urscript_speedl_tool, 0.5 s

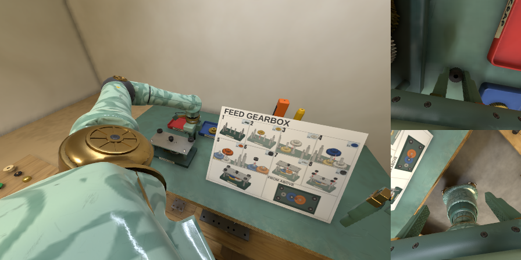R 295 275 41, 0 100 0, 47 0 -88, 110. L -14 509 556, 0 100 1, 39 0 92, 25. Base. Head 62 39. Camera 524, 0 63 78, 100 0 0

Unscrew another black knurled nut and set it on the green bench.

speedl(in_tool([0.000, 0.000, 0.000, 0.00, 0.00, 0.00]), a=5) # right
rq_move(0) # right
speedl(in_tool([0.000, 0.001, 0.000, 0.00, 0.00, 0.00]), a=5) # left
rq_move(166) # left
set_base([0.000, 0.000, 0.000])
set_head([0.00, 0.00])
